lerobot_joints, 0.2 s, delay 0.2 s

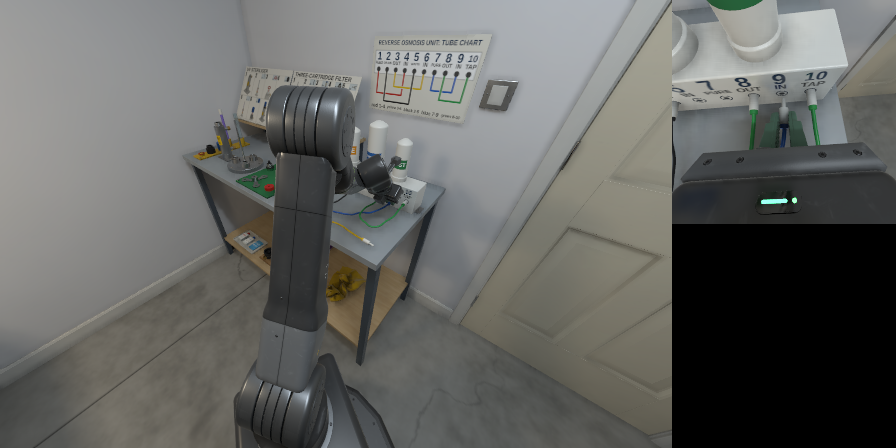R joints 39 35 85 -34 26 49, 491 -491 55, 30 -57 -77, -88 -47 0, 13. Torso joints 279. Camera -89 -35 512, 72 -30 -62, -38 -92 0
{"j1.pos": 39.1, "j2.pos": 35.1, "j3.pos": 85.1, "j4.pos": -34.3, "j5.pos": 26.2, "j6.pos": 49.4, "grip.pos": 11, "t1.pos": 278.9}

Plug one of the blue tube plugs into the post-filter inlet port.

{"j1.pos": 39.7, "j2.pos": 36.5, "j3.pos": 82.4, "j4.pos": -30.5, "j5.pos": 26.4, "j6.pos": 44.1, "grip.pos": 0, "t1.pos": 278.9}
